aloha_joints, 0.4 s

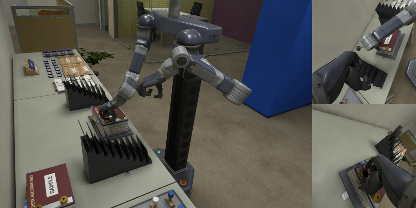R joints -41 44 -22 59 -20 -115 107, 443 83 98, -1 0 -100, 54 -84 0, 10, tips 17 29 107, 18 63 108, 6 45 63, -10 42 56, -22 41 51. L joints 105 75 -64 128 102 -83 -13, 312 293 317, 0 -1 -100, -81 59 -1, 23, tips 17 -20 106, 17 -73 108, 6 -43 74, -10 -40 66, -21 -39 60. Torso joints 625. Base. Camera 745 1070 795, -45 -74 -49, -87 48 6
[1.828, 1.305, -1.123, 2.240, 1.789, -1.450, -0.225, 0.24, 0.017, -0.020, 0.106, 0.017, -0.073, 0.108, 0.006, -0.043, 0.074, -0.010, -0.040, 0.066, -0.021, -0.039, 0.060, -0.722, 0.760, -0.388, 1.030, -0.351, -2.003, 1.870, 0.10, 0.017, 0.029, 0.107, 0.018, 0.063, 0.108, 0.006, 0.045, 0.063, -0.010, 0.042, 0.056, -0.022, 0.041, 0.051, 0.625, 0.000, 0.000, 0.000]

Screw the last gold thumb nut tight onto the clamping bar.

[1.827, 1.306, -1.123, 2.242, 1.789, -1.450, -0.222, 0.24, 0.016, -0.021, 0.107, 0.017, -0.073, 0.108, 0.006, -0.044, 0.074, -0.010, -0.040, 0.066, -0.021, -0.039, 0.060, -0.599, 0.621, -0.514, 1.281, -0.367, -1.845, 1.498, 0.14, 0.017, 0.026, 0.107, 0.018, 0.066, 0.108, 0.006, 0.045, 0.062, -0.010, 0.042, 0.056, -0.021, 0.041, 0.052, 0.625, 0.000, 0.000, 0.000]
